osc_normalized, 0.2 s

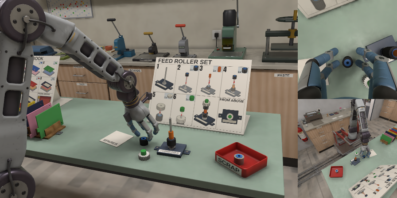R 794 -197 45, 33 -13 -93, -38 -93 0, 43, tips 19 -30 146, 18 30 146, -18 29 147, -18 -29 146. Camera -91 -617 552, 85 38 -35, 38 -92 -8

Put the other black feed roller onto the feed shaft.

[-0.001, 0.002, -0.072, 0.000, 0.000, 0.000, 0.31, 0.000, 0.000, 0.000, 0.000, 0.000, 0.000, 0.000, 0.000, 0.000, 0.000, 0.000, 0.000]
